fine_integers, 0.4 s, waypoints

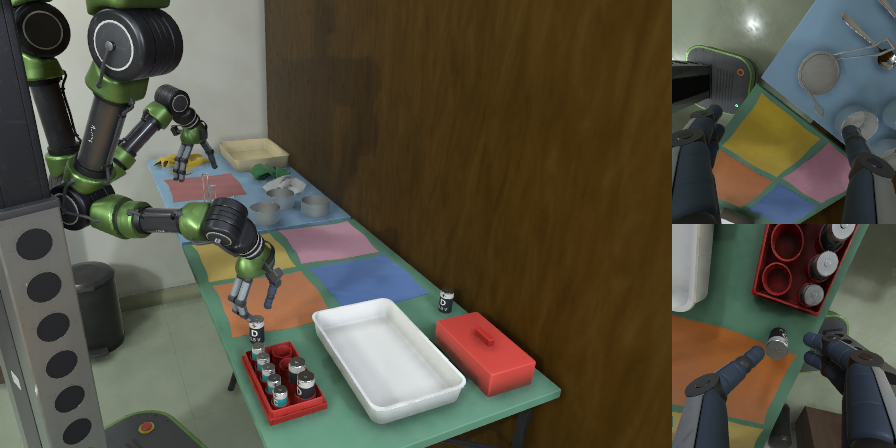R 207 -366 902, -1 0 -100, -100 1 1, 42, tips 0 -30 146, 12 29 146, -12 29 146. L 462 203 1026, 0 0 -100, 98 17 0, 126, tips 0 75 145, 12 -74 147, -12 -74 147. Base. Camera -408 -1111 1523, 70 60 -40, 66 -75 3
20687,-36559,90194,22065,-22294,-79,4238,0,-3028,14568,1152,2915,14644,-1151,2925,14648,46205,20324,102623,-20204,-24055,13,12610,0,7518,14543,1152,-7409,14653,-1151,-7409,14653,0,0,0

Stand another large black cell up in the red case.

21309,-35754,89585,26201,-17364,6,4237,0,-3036,14563,1151,2927,14638,-1152,2937,14641,46200,20309,102628,-20198,-24048,-3,12610,0,7519,14542,1152,-7410,14652,-1152,-7410,14652,12,-15,-1
